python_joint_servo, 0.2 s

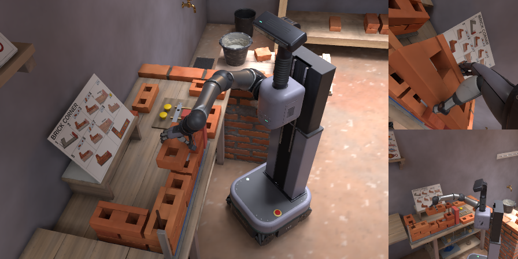R joints 127 -10 54 42 -75 -101 76, 580 4 331, -15 -16 -98, 72 -70 0, 81, tips 13 -11 102, 18 99 97, 4 99 99, -9 99 97. Torso joints 679. Base. Camera 920 844 1344, -31 -62 -72, -86 51 -7
arm.servo_j([2.216, -0.170, 0.950, 0.733, -1.312, -1.758, 1.334])
arm.gripper.move(0.081)
arm.move_thumb(0.013, -0.011, 0.102)
arm.move_index(0.018, 0.099, 0.097)
arm.move_middle(0.004, 0.099, 0.099)
arm.move_ring(-0.009, 0.099, 0.097)
torso.move(0.679)
base.move(0.000, 0.000, 0.000)

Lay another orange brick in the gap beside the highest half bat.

arm.servo_j([2.177, -0.134, 0.951, 0.880, -1.360, -1.716, 1.441])
arm.move_thumb(0.010, 0.014, 0.106)
arm.move_index(0.018, 0.089, 0.101)
arm.move_middle(0.003, 0.090, 0.100)
arm.move_ring(-0.010, 0.094, 0.099)
torso.move(0.680)
